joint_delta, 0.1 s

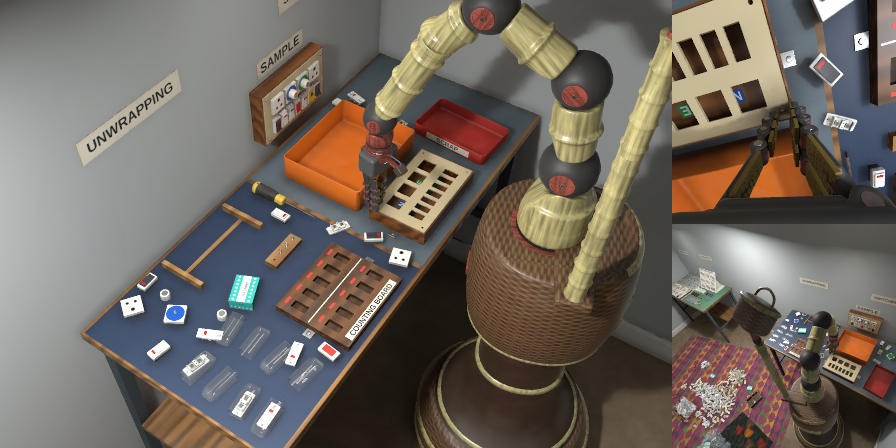R joints 12 7 43 104 0 25 21, 465 -93 65, 0 0 -100, 55 84 0, 15. Torso joints 257. Base. Camera 248 1228 1474, 16 -64 -75, -97 -24 0

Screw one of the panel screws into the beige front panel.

R495499500500498501202500 B500500500
